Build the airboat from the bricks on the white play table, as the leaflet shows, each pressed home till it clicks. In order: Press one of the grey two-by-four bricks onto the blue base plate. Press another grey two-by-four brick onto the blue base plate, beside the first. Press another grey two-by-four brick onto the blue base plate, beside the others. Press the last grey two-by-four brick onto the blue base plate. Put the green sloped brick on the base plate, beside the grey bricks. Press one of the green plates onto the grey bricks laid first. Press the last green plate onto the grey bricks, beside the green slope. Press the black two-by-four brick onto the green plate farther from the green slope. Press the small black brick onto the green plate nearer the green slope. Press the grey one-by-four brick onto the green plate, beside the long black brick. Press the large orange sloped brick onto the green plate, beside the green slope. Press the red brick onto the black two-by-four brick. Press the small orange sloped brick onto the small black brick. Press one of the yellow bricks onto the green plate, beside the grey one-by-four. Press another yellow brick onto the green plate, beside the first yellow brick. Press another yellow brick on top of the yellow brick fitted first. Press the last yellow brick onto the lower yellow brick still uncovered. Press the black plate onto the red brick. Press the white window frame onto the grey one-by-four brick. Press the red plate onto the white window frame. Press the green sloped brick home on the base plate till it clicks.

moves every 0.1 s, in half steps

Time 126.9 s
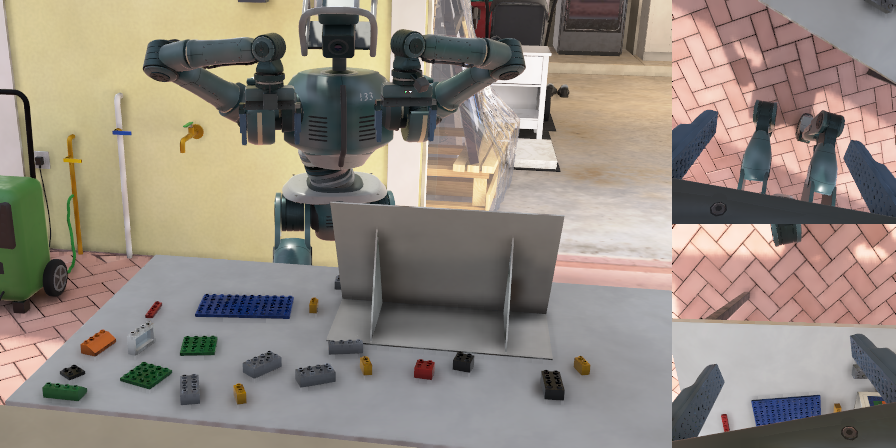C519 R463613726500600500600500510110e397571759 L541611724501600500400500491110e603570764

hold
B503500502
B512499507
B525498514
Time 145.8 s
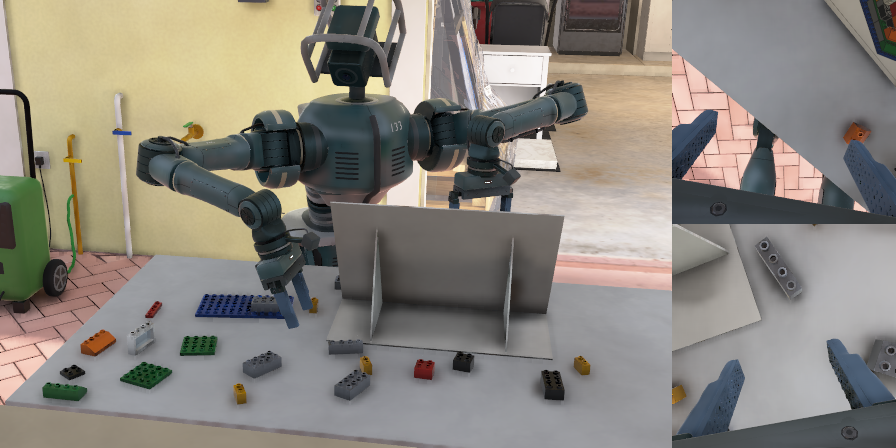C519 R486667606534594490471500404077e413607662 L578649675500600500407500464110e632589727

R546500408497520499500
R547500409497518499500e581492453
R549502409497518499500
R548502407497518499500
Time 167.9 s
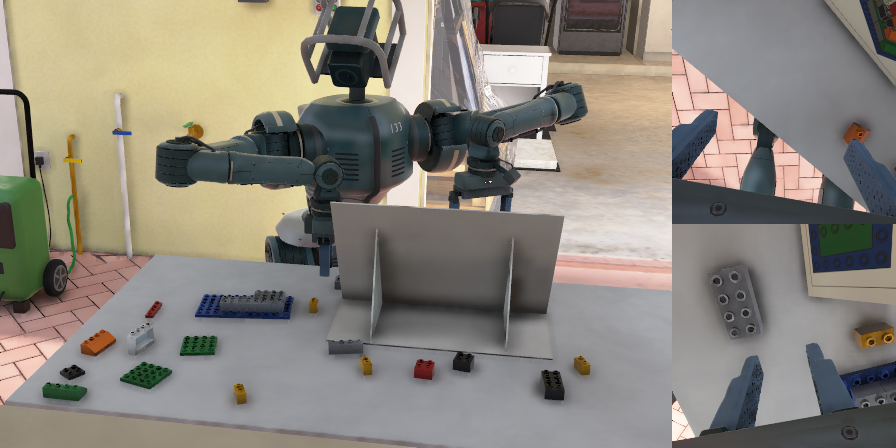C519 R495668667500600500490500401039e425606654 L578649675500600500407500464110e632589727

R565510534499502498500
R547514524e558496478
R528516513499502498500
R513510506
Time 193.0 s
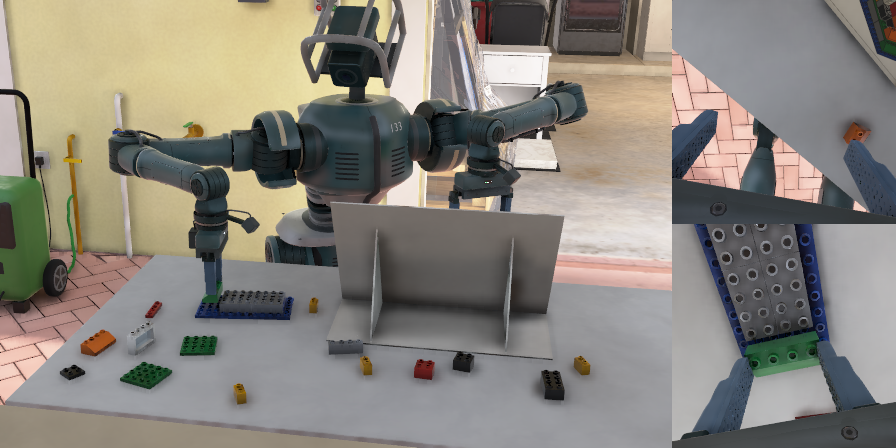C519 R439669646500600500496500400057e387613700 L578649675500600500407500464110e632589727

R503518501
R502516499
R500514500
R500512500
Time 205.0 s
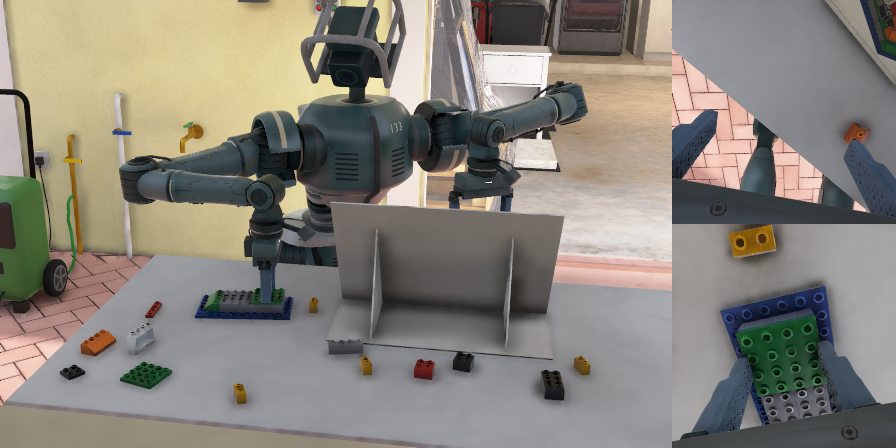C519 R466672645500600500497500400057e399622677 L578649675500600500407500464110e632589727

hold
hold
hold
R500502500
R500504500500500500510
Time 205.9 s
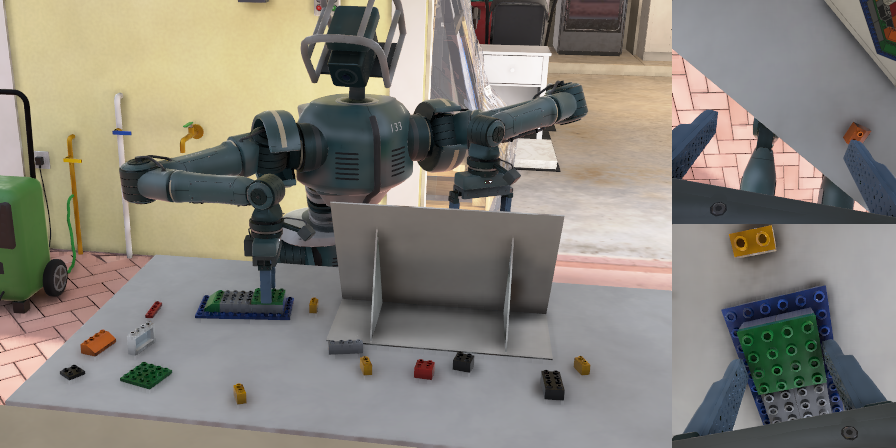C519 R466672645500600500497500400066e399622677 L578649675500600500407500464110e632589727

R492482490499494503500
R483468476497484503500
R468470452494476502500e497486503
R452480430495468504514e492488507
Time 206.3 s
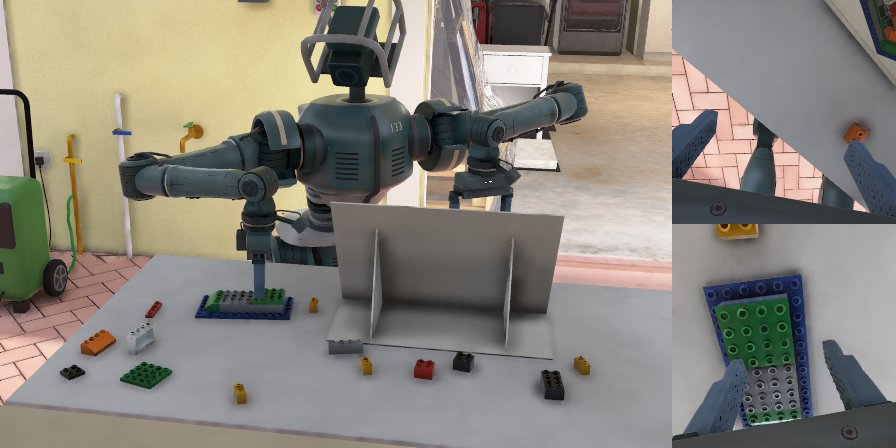C519 R462667640499600498507498400066e398620677 L578649675500600500407500464110e632589727

R444490420493464505500
R444496420494464506500
R444498418494466506500
R444500418494464506500
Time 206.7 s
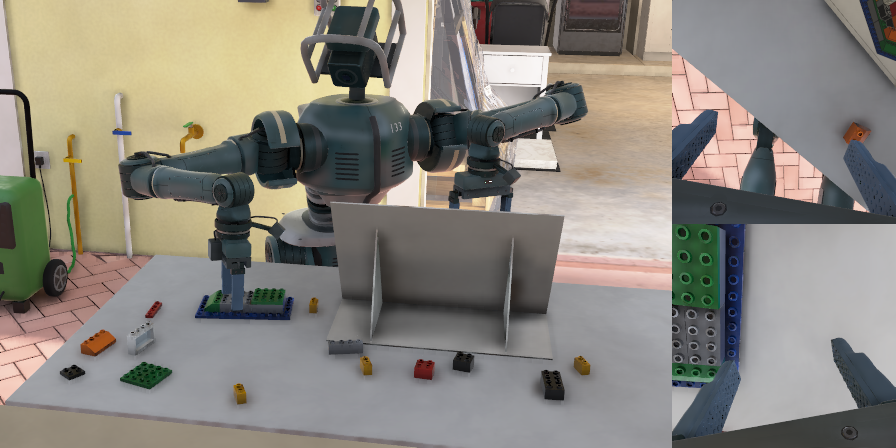C519 R451665623496600493533495406080e399619677 L578649675500600500407500464110e632589727

R444502418494464506500
R444502418492464507500
R444500418493464509500
R444500420494464508500
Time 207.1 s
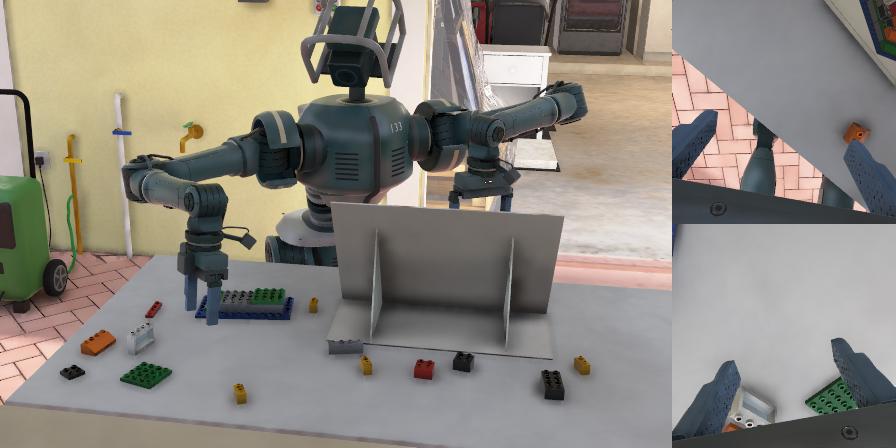C519 R438665605494599487557493418080e401620674 L578649675500600500407500464110e632589727

R446500419494464508500
R444502418493464511500
R446506417493464511500
R446512419495466510500
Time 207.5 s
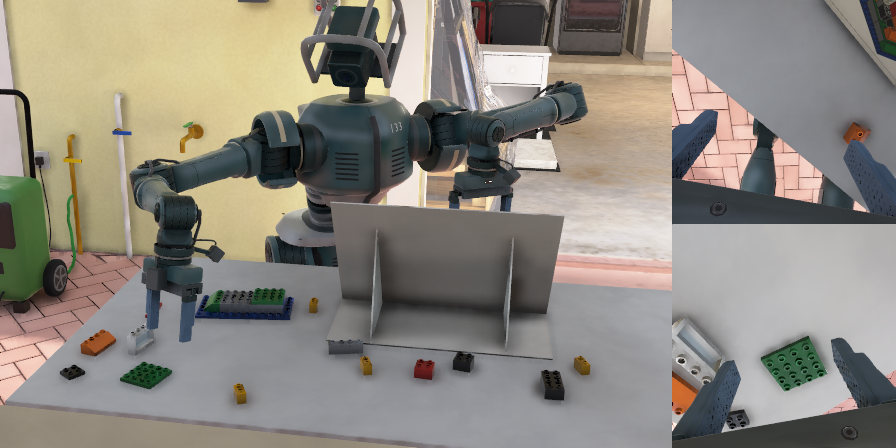C519 R425666585491598481579495439080e407621668 L578649675500600500407500464110e632589727

R452522430495468510500
R461530444495472510500
R476534462496478508500
R489532481498486505500
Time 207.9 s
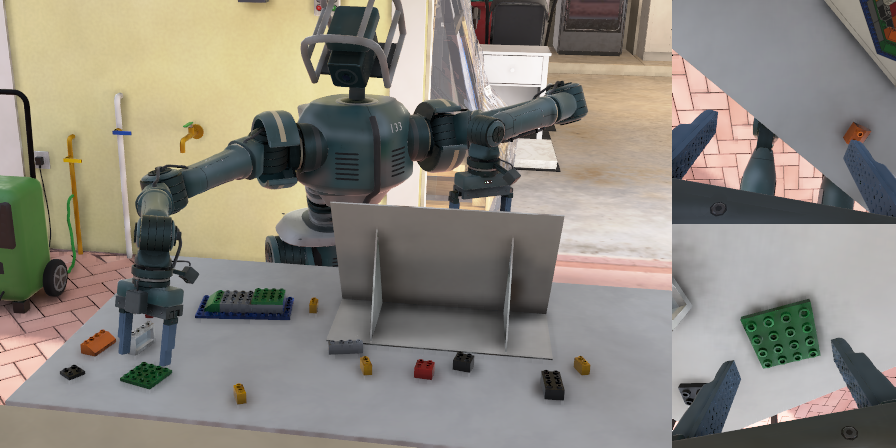C519 R417672575489597478589499455080e413623662 L578649675500600500407500464110e632589727

R497520492497492503500
hold
hold
hold
hold
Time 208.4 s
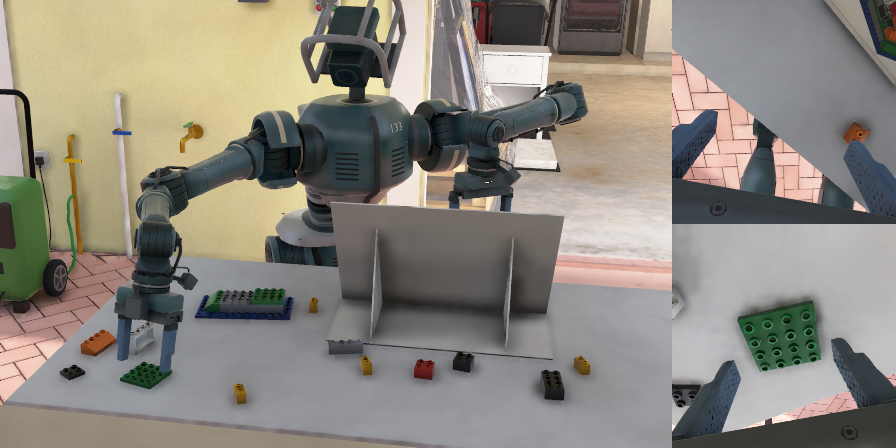C519 R417674575489596476590500457080e413624662 L578649675500600500407500464110e632589727

R502512499
R502524499
R502528499
R500520500
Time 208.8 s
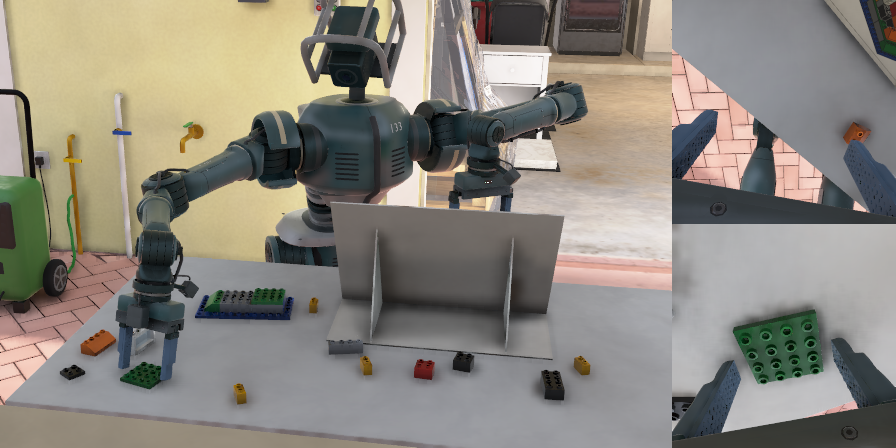C519 R418678574489597476590500456080e414625662 L578649675500600500407500464110e632589727

R501512502
hold
R500500500
R499500498500500500460
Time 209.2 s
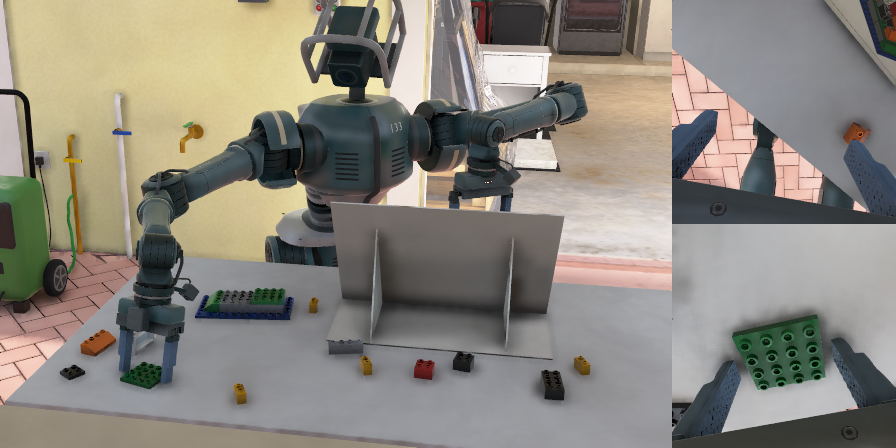C519 R418679575489596476590500456080e414626662 L578649675500600500407500464110e632589727

R500500500500500500460
R500500500500500500460
R500500500500502500460
R500500500500500500490
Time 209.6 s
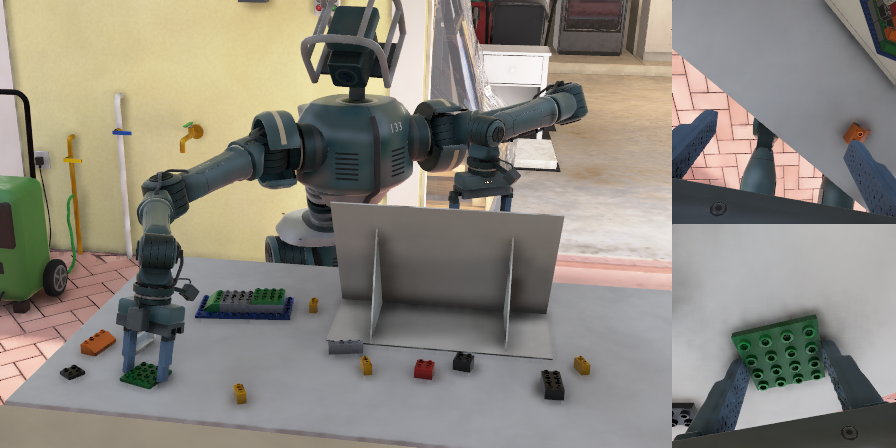C519 R418679574489596476590500456063e414626662 L578649675500600500407500464110e632589727

R500500500500500500490
R501498502500498500490
R509488514500494500500
R518478528500486500500
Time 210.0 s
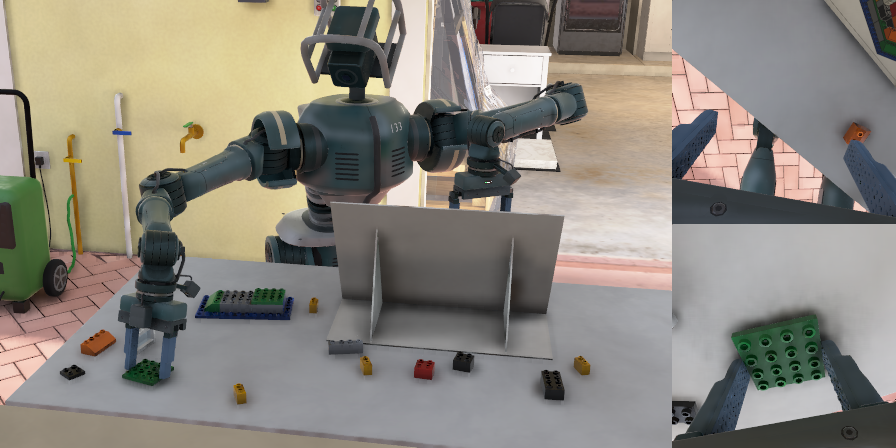C519 R419677576489596476591500459063e412625663 L578649675500600500407500464110e632589727

R530478549500478500500
R541484568502474499500
R547492581502470499500
R548496583502468499500
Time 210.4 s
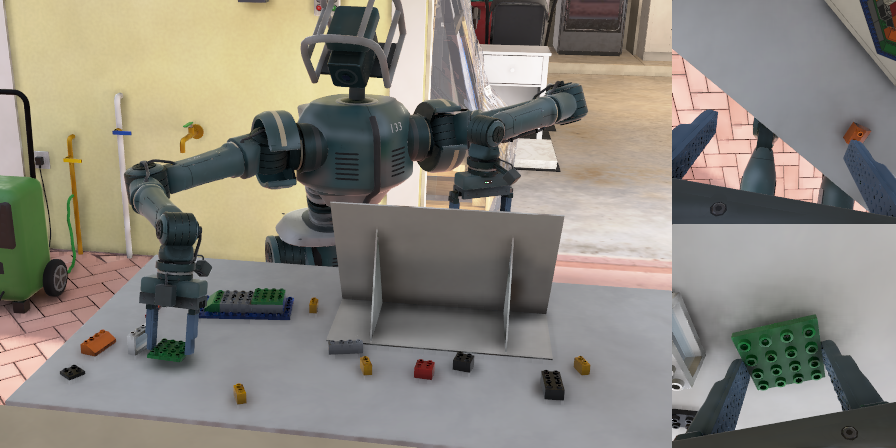C519 R428675591494596474598500478063e402623672 L578649675500600500407500464110e632589727

R548502583502468499500
R547504581502470499500
R544506571502474499500
R536508560501478497500
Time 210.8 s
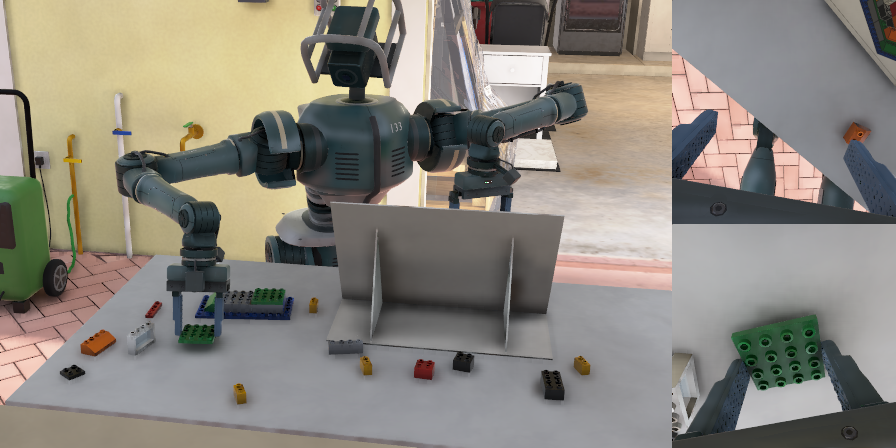C519 R437675607499596474600501499063e395620682 L578649675500600500407500464110e632589727

R525514542501482497500
R516518528500486500500
R509516514
R504514505
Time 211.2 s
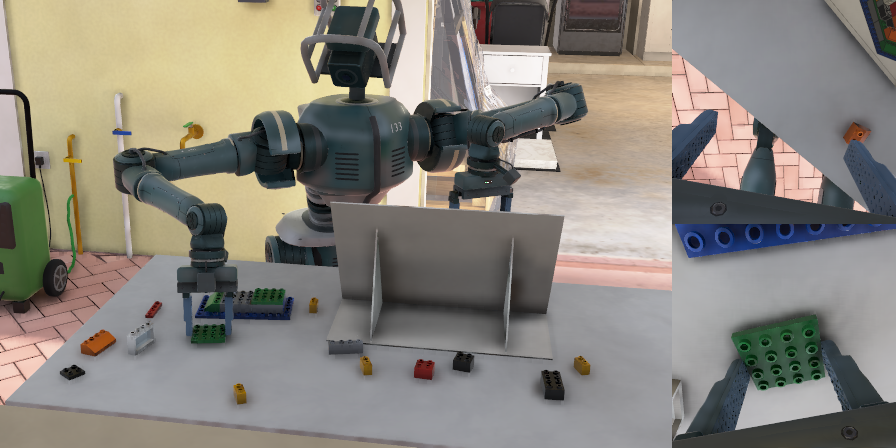C519 R440679613502596474600500507063e393619685 L578649675500600500407500464110e632589727

R500510500
R499506498
hold
hold
R498502501500500500515
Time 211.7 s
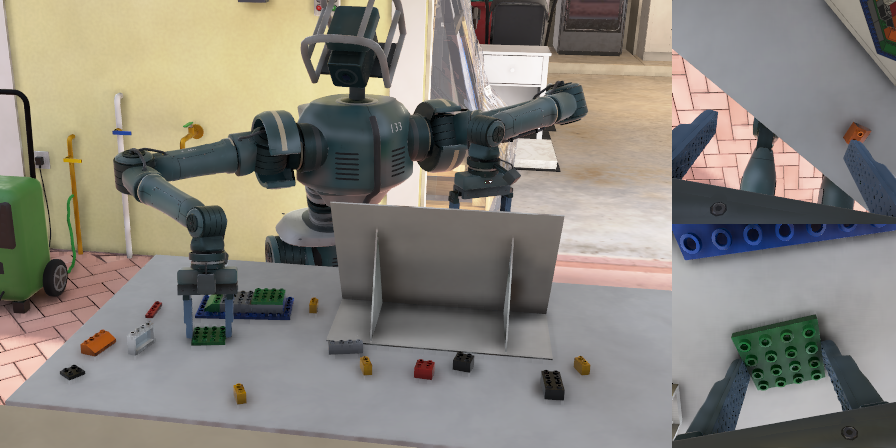C519 R441679613502596474600500507063e393619685 L578649675500600500407500464110e632589727

hold
hold
hold
R502494499503500501500
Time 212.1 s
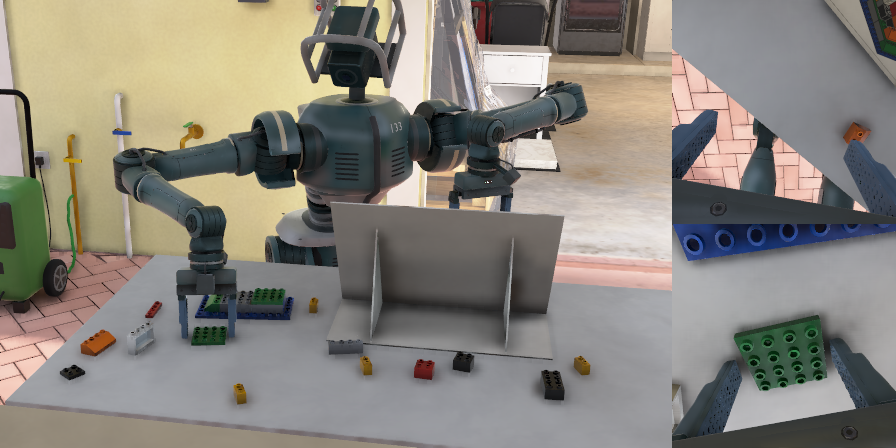C519 R440680613502596474600500507078e393619685 L578649675500600500407500464110e632589727

R503480501509500501500
R501470502515500501500
R499468504524500502500
R499480504529500503493
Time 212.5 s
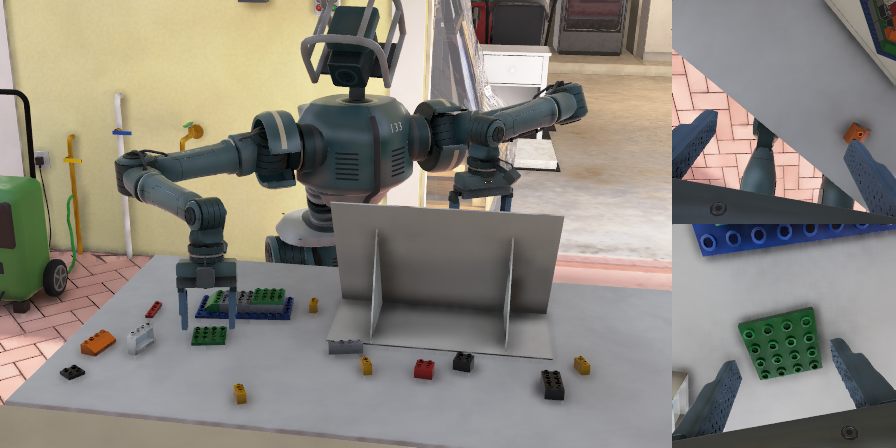C519 R440674613501599485600500507078e395620682 L578649675500600500407500464110e632589727

R501498502528500501500e525504462
R500506500522500501500
R500506500
hold
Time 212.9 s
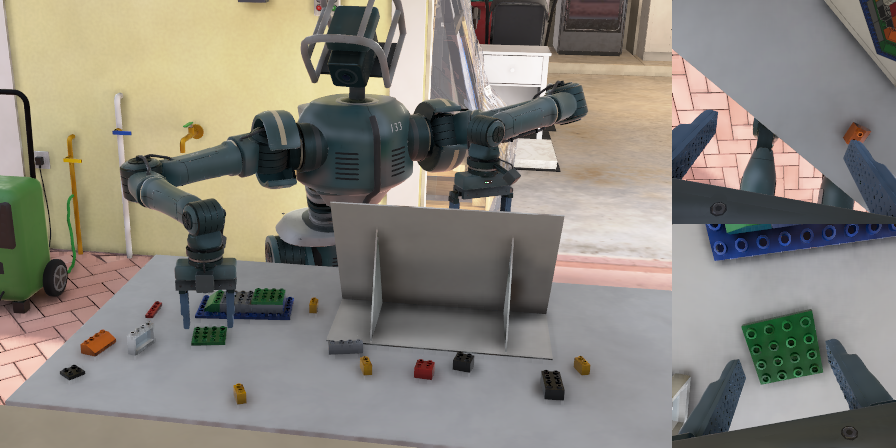C519 R440674613500600500600500507071e399621676 L578649675500600500407500464110e632589727

R500500500500500500500
hold
hold
hold
R502508499
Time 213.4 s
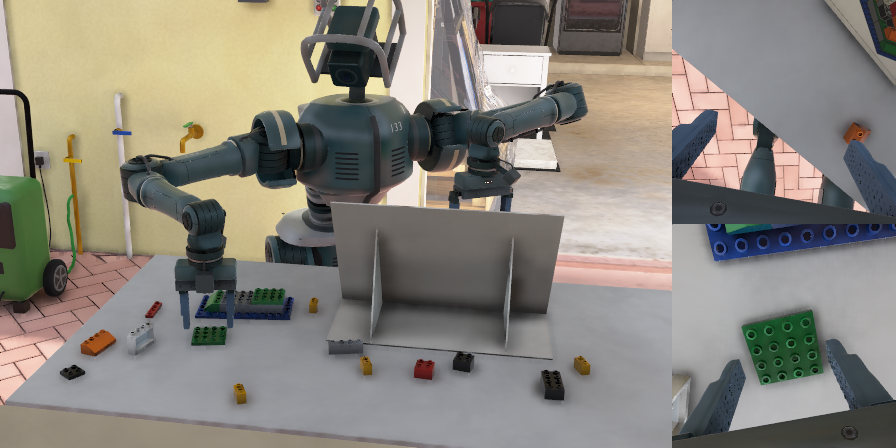C519 R440674613500600500600500507071e399621676 L578649675500600500407500464110e632589727

R501516497
R499520498
R498518501
hold
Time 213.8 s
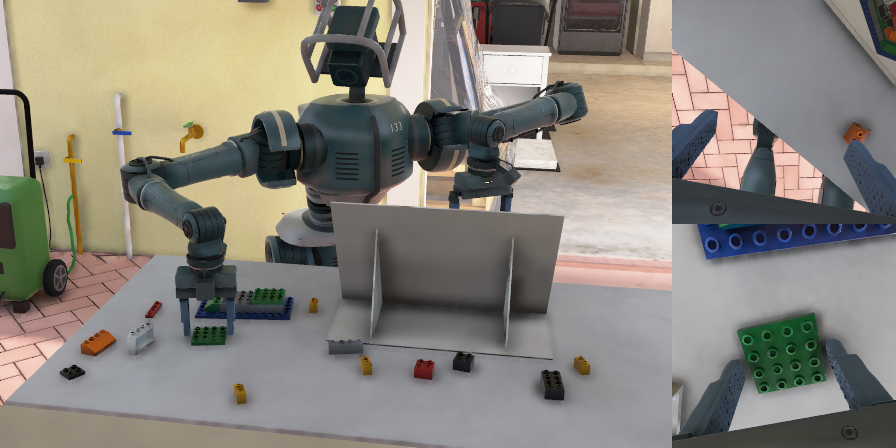C519 R440678613500600500600500507071e399622676 L578649675500600500407500464110e632589727

R500504500
hold
R500500500500500500460
R500500500500500500460
R500500500500500500460
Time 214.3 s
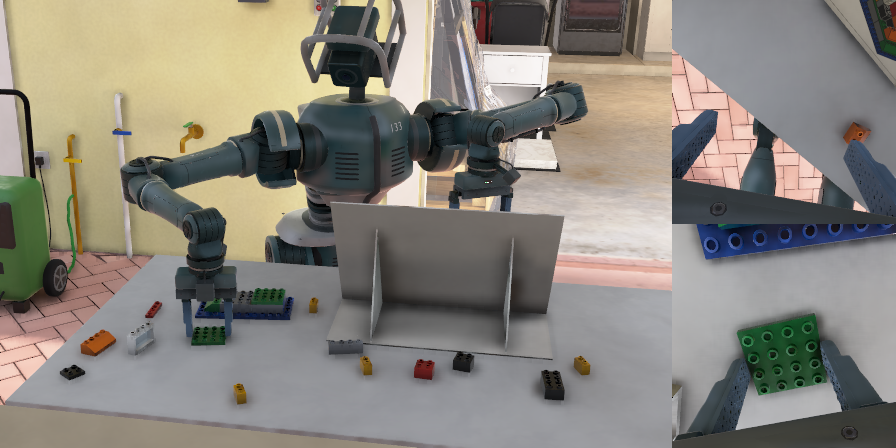C519 R440678613500600500600500507058e399622676 L578649675500600500407500464110e632589727

R500500500500500500460
R500500500500500500490
R500500500500500500490
R500492500500508500490
R501478502500522500500
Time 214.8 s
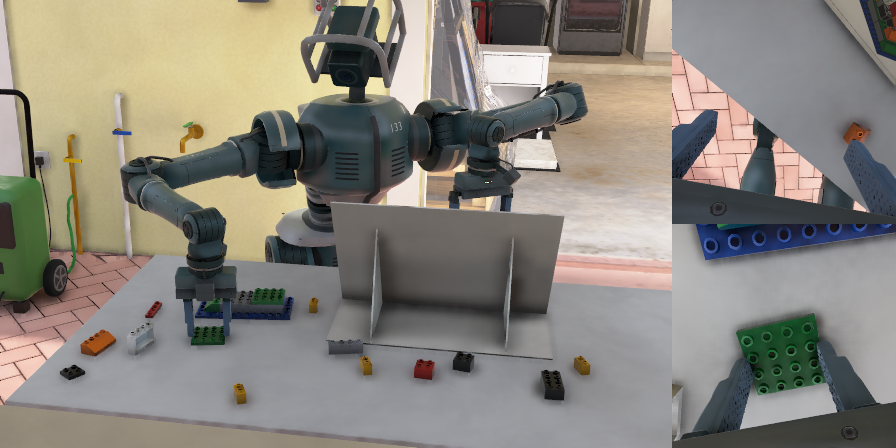C519 R440678613500600500600500505057e399622676 L578649675500600500407500464110e632589727

R501468504500532500500
R503466508500538500500
R504468511500538500500
R505470515500536500500
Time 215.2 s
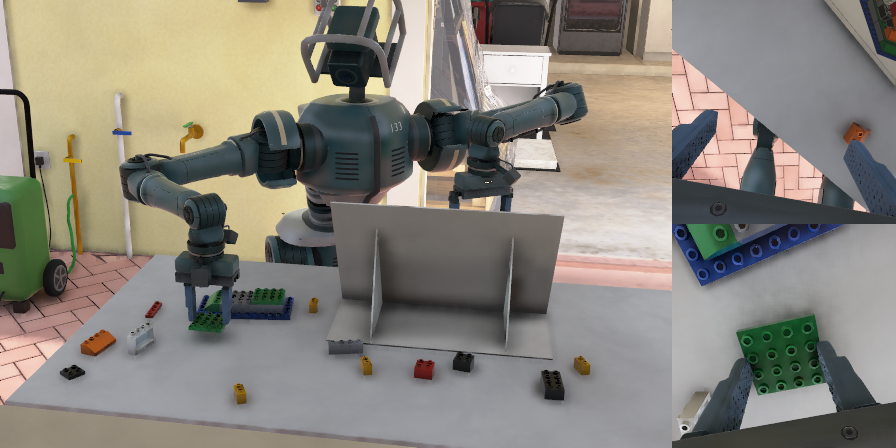C519 R441671615500600500598500479057e399620677 L578649675500600500407500464110e632589727

R505474520500536500500
R506478523500538500500
R507482527502538499500
R511486530502538499500
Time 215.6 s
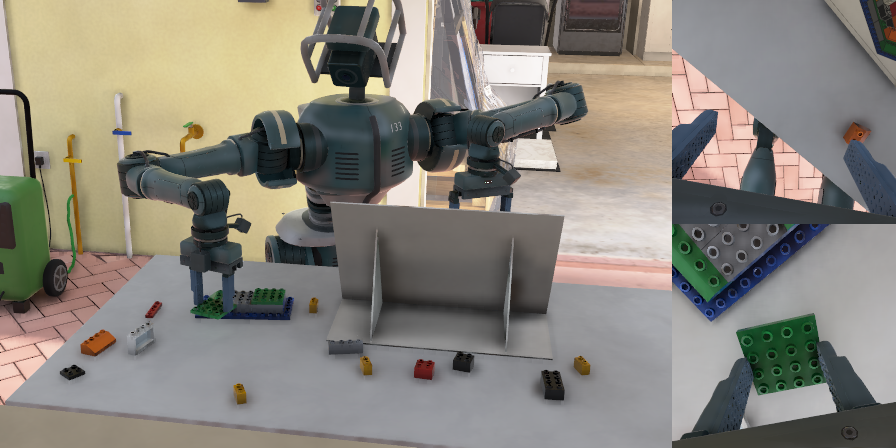C519 R442666620500600500588500453057e397619679 L578649675500600500407500464110e632589727

R511488530500538500500
R509492531500538500500
R509494531500538500500
R509498533500538500500
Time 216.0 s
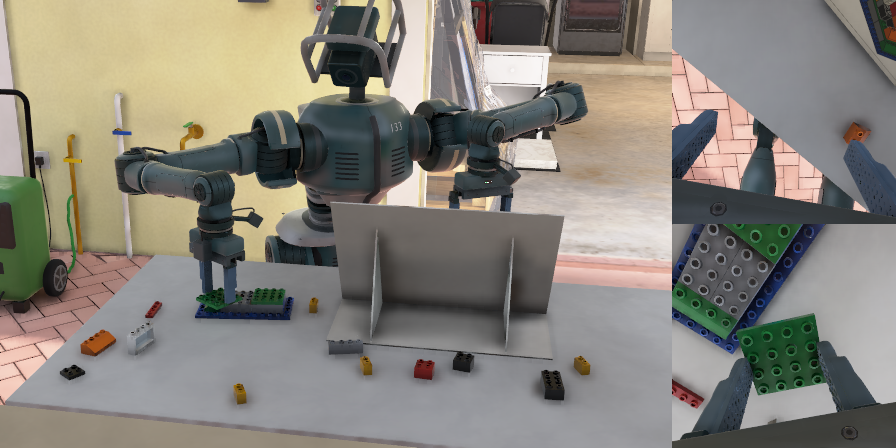C519 R444664626500600500571500430057e395618682 L578649675500600500407500464110e632589727

R510500535500538500500
R509500533502536499500
R511500532502536499500
R509500533500538500500
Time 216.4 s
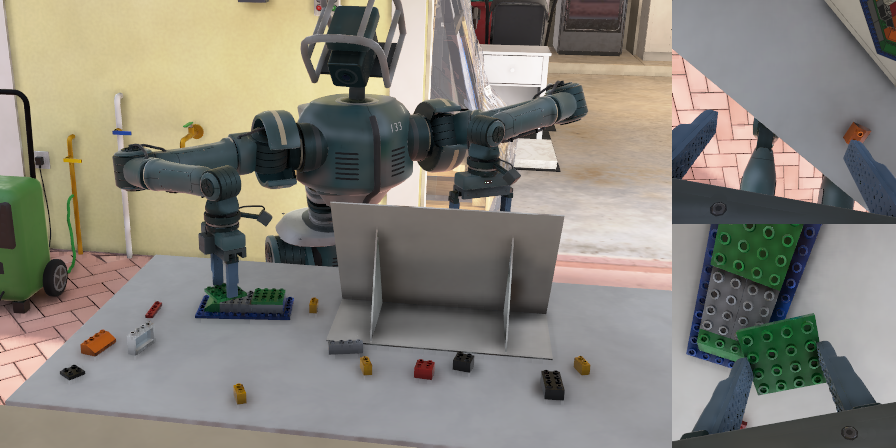C519 R446664633500600500552500415057e393617685 L578649675500600500407500464110e632589727

R509502533500538500500
R509504533500538500500
R509506533500538500500
R511506532500538500500
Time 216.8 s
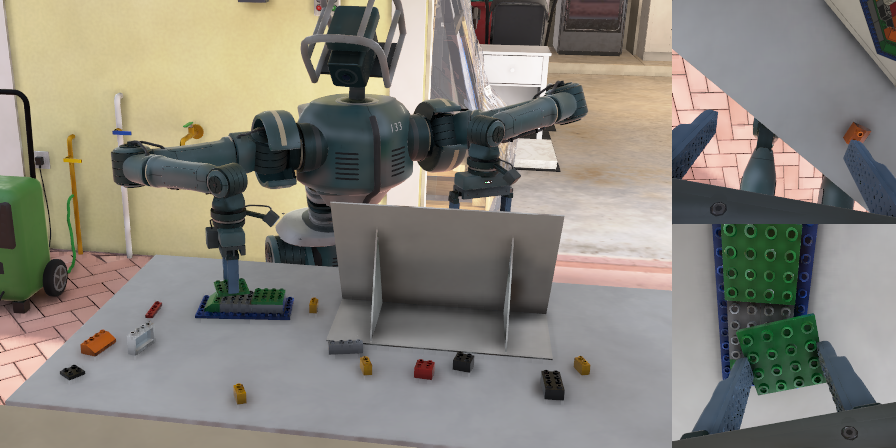C519 R448665641500600500523500403057e392616689 L578649675500600500407500464110e632589727

R510510528502536499500
R506516523502534499500
R503516516500526500500
R502508506500514500500
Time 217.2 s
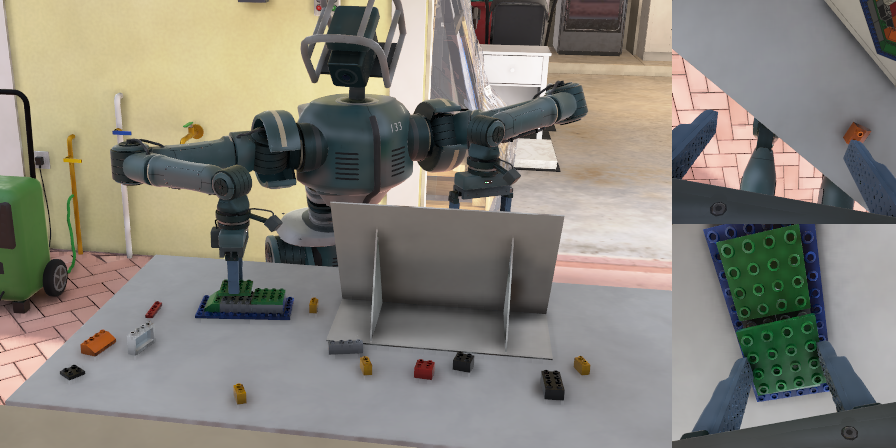C519 R450668646500600500499500400057e391616691 L578649675500600500407500464110e632589727

R501502502500504500500
hold
hold
R500508500
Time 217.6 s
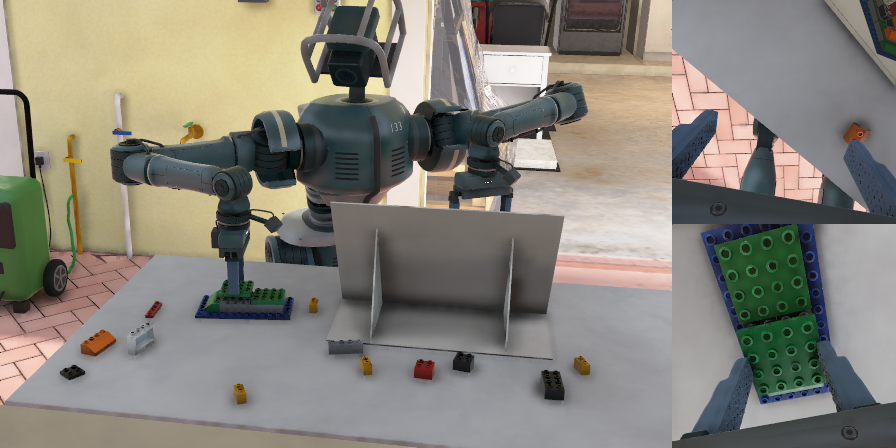C519 R450668646500600500497500400057e391616691 L578649675500600500407500464110e632589727

R500516500500502500500
R500516500
R502510499
R502506499
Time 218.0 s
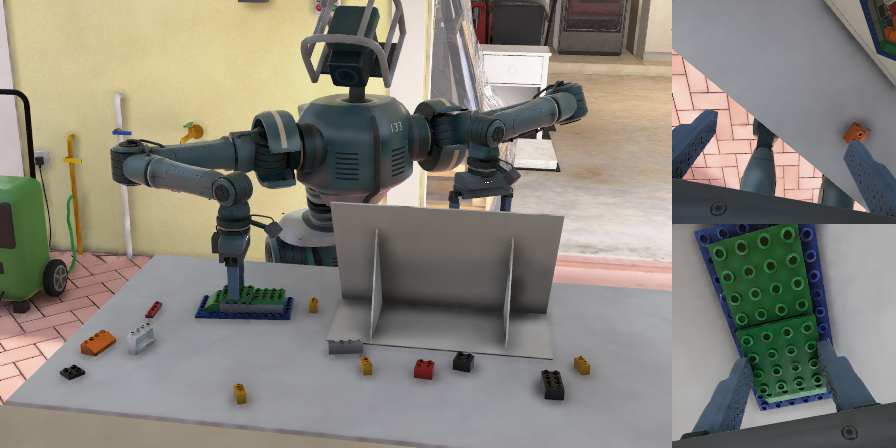C519 R450671646500600500496500400057e391616691 L578649675500600500407500464110e632589727

R502506499
R500506500
hold
hold
R500516500
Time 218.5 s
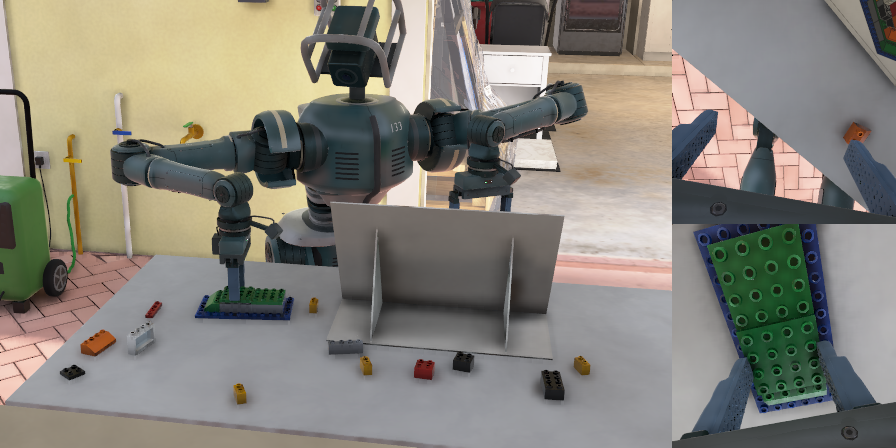C519 R450671646500600500496500400057e391616691 L578649675500600500407500464110e632589727

R500526500
R500536500
R499546503
R499546503
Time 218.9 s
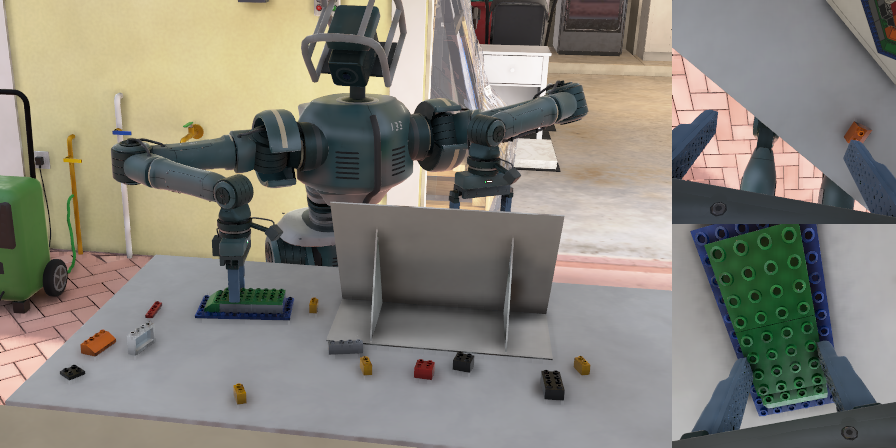C519 R450672646500600499496499400057e391616691 L578649676500600500407500464110e632589727

R499540503
R500528500
R500514500
R500504500
R500496500
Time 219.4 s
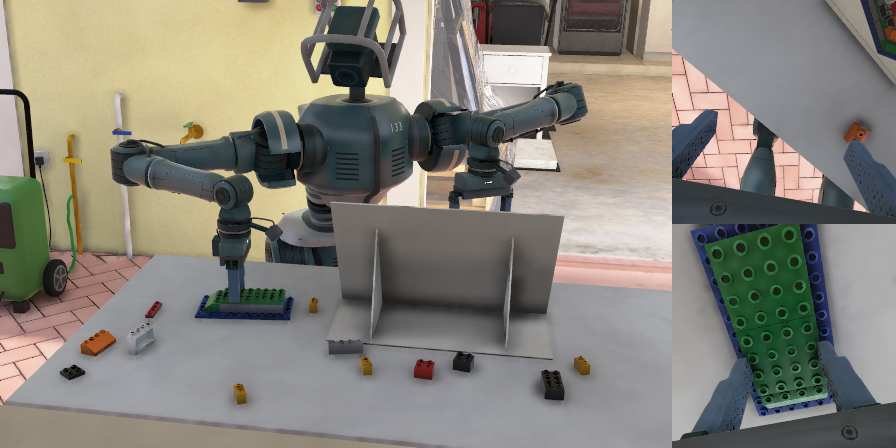C519 R450672646500600499496499400057e391616691 L578649675500600500407500464110e632589727

hold
R500496500
hold
hold
R500500500
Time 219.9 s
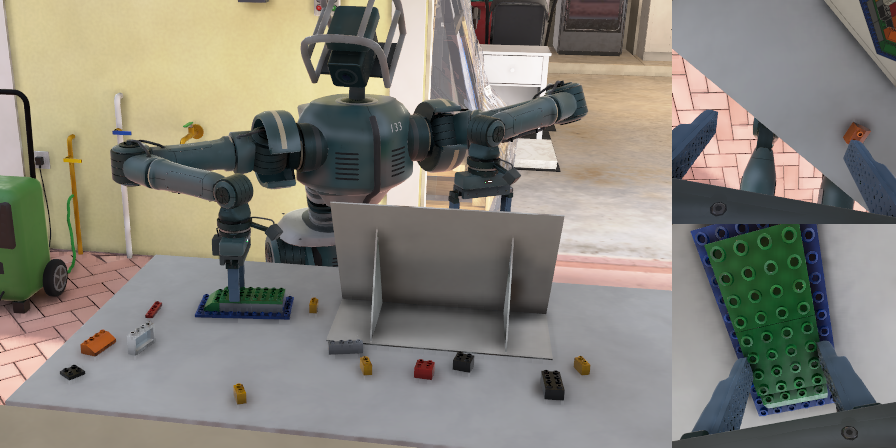C519 R450672646500600500496500400057e391616691 L578649675500600500407500464110e632589727

R500502500500500500510
R500502500500500500509
hold
hold
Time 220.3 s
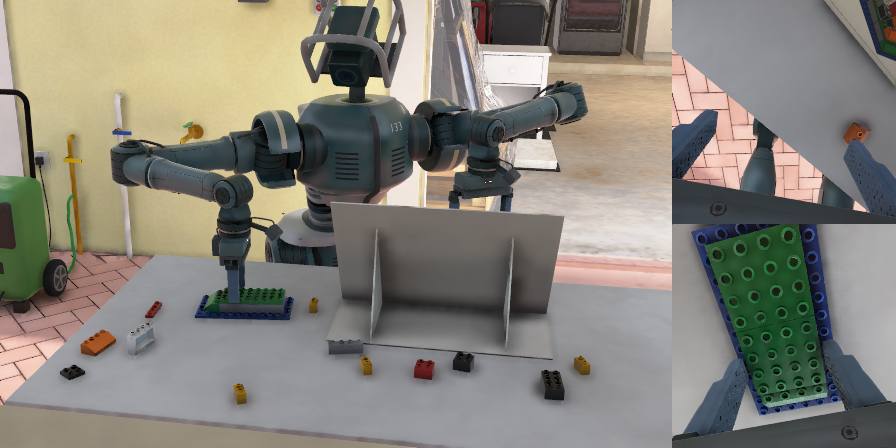C519 R450672646500600500496500400066e391616691 L578649675500600500407500464110e632589727

R500496500
R502474499497504497500
R503446497492510494500
R502420495488518491500
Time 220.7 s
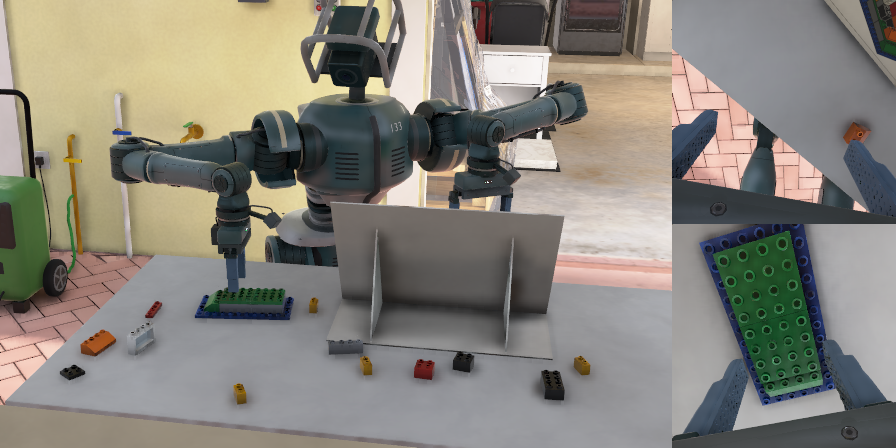C519 R451664646503600496491496400066e390615692 L578649675500600500407500464110e632589727

R506400492485524488540
R507392491484526484540
R509392488486524484540
R512392485486524484500
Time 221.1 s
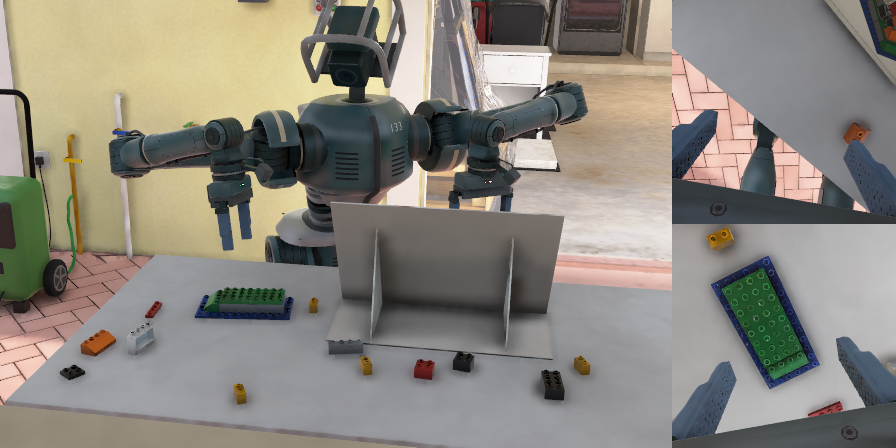C519 R452641643512598483472487405093e389613695 L578649675500600500407500464110e632589727

R516390480485526482500
R519392474487526481500
R525396468489524481500e527492444 Le500502500
R534402458489524481500
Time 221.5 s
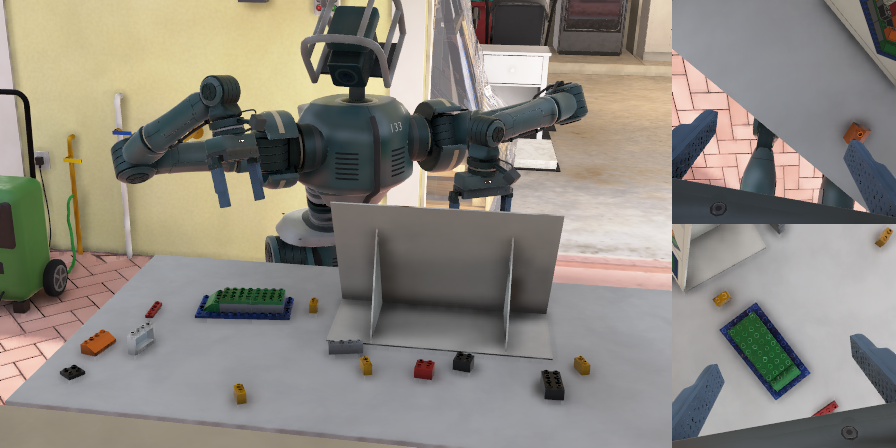C519 R456621639520594472455484412110e393613686 L578649675500600500407500464110e632589727

R543410447486524479500
R556438430488524479500
R564464416488524479500
R570484410488522477500
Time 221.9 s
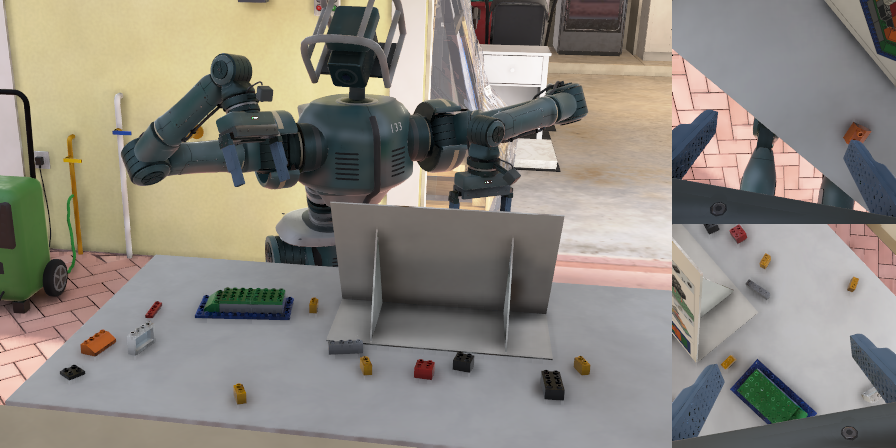C519 R468606622529586459436485425110e403609672 L578649675500600500407500464110e632589727

R571496407490522476500
R571502405490522476500
R570504410490520476500
R564506418491518475500
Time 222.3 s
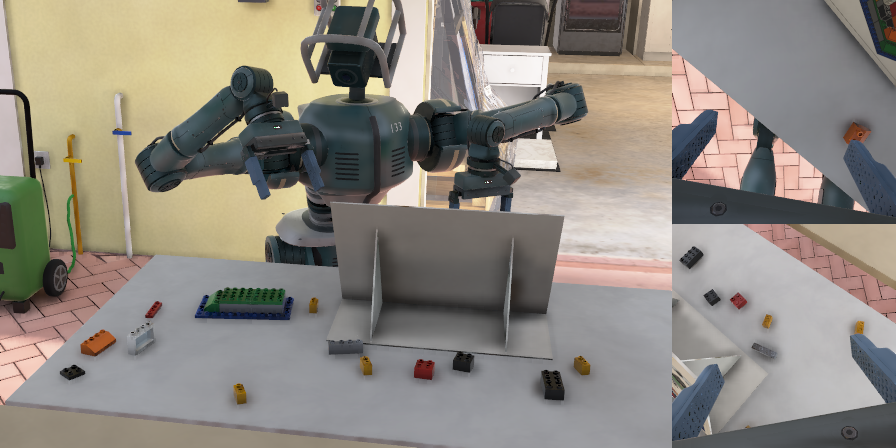C519 R483605603537577448424493436110e412610662 L578649675500600500407500464110e632589727

R555510428493516479500
R540514446494512483500
R524516466494508489500
R511512483496504495500
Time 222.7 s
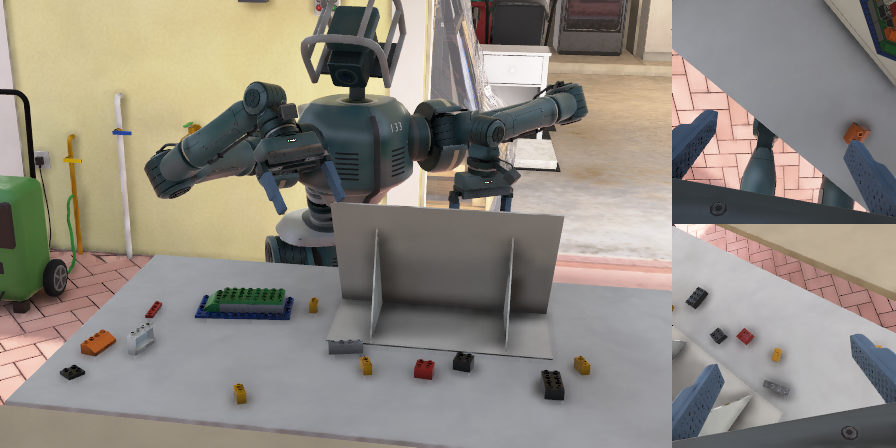C519 R490607594540572443419500442110e418612658 L578649675500600500407500464110e632589727

hold
hold
hold
L500480500
L500456500
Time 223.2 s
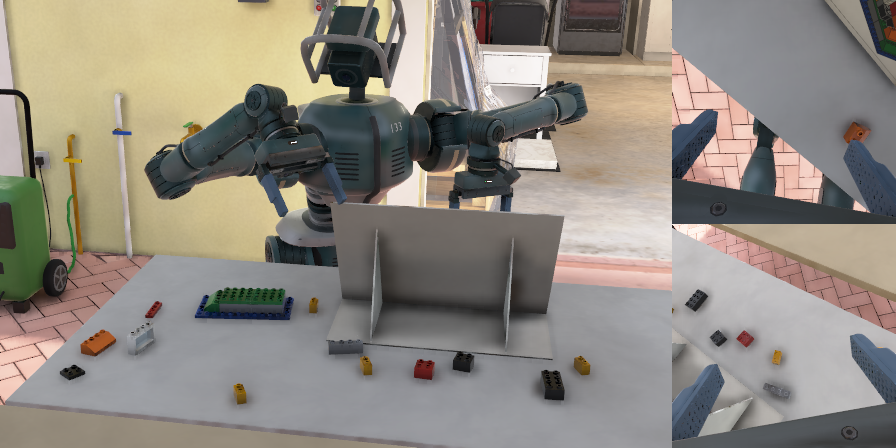C519 R491608593540571442418500442110e418613658 L578647675500600500407500464110e632589727

L500432500
L500418500
L500408500e484460510
L500406500e482458509
